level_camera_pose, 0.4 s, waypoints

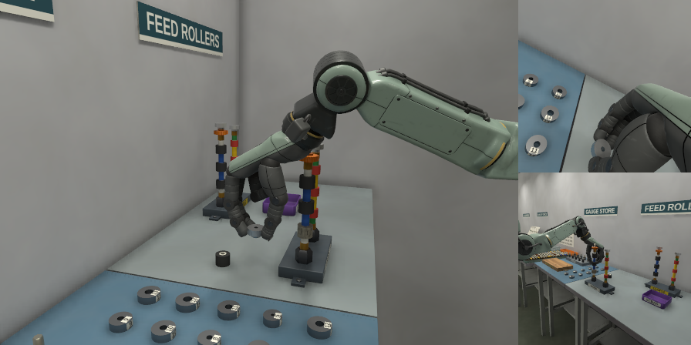R -3 226 562, 1 100 0, -84 1 55, 20, tips 20 33 148, 31 73 149, 8 73 149, -13 52 67. Base. Camera 338, 0 23 97, 100 -2 0
R499556391501600500416501555020t500500500i500500500m500500500r500500500 B500500500

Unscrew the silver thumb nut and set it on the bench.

R498576397500600500431500572006t501512497i499493498m500495498
